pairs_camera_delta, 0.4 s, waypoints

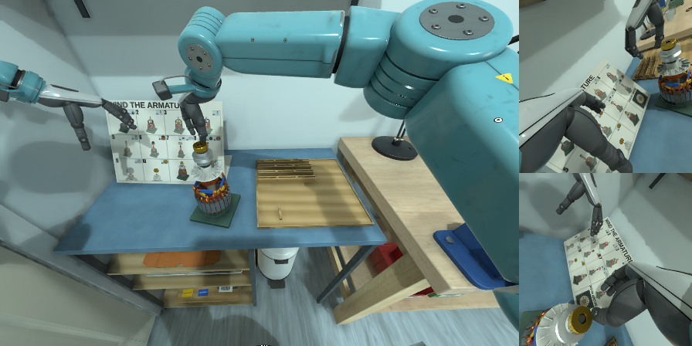R -156 -100 447, 0 74 67, -62 -53 58, 37, tips 16 26 124, 21 77 125, 4 77 125. L -402 -103 466, 15 75 65, -57 60 -56, 96, tips 15 12 123, 21 -106 124, 4 -106 125. Base. Head -12 42. Camera 1302, 0 -74 -67

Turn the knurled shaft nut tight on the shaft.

R: position x=+7 y=+20 z=-21 rotation rx=-0.1 ry=-0.1 rz=-0.2 grip=+12 thumb thumb_x=-3 thumb_y=-13 thumb_z=+1 index index_x=+0 index_y=+0 index_z=+0 middle middle_x=+0 middle_y=+0 middle_z=+0 | L: position x=+0 y=+0 z=+0 | base forward=+0 left=+0 turn_left=+0.0
